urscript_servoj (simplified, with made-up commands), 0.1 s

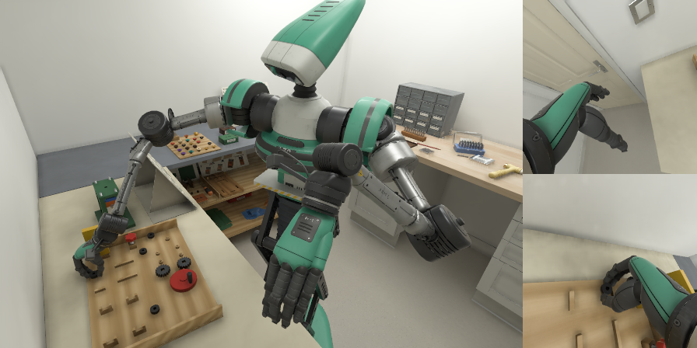R joints 77 51 -117 71 48 -57 110, 525 -445 885, -1 0 -100, 49 -87 0, 22, tips 15 28 124, 24 63 126, 6 65 125, -10 40 66, -21 39 59. L joints 52 45 -27 114 48 -102 36, 495 226 1234, 0 0 -100, -100 0 0, 96, tips 15 12 123, 21 -106 124, 4 -106 125, -13 -107 122, -28 -104 102. Torso joints 416. Base. Camera 809 369 1631, -74 -47 -48, -55 84 2
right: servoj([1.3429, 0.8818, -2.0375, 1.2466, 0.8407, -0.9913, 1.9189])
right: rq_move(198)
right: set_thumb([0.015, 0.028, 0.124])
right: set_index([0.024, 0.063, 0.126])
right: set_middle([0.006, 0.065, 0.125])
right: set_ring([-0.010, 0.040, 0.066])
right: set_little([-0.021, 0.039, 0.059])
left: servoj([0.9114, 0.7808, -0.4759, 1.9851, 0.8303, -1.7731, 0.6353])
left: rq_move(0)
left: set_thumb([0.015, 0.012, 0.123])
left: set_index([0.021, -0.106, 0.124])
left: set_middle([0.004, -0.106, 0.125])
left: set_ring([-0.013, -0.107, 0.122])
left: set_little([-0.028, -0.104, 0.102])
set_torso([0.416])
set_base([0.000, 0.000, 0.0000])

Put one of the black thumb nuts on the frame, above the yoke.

right: servoj([1.3430, 0.8821, -2.0377, 1.2481, 0.8404, -0.9920, 1.9198])
right: rq_move(246)
right: set_thumb([0.018, 0.051, 0.116])
right: set_index([0.022, 0.052, 0.122])
right: set_middle([0.006, 0.055, 0.121])
right: set_ring([-0.010, 0.040, 0.063])
right: set_little([-0.021, 0.039, 0.057])
set_base([0.000, 0.000, 0.0002])
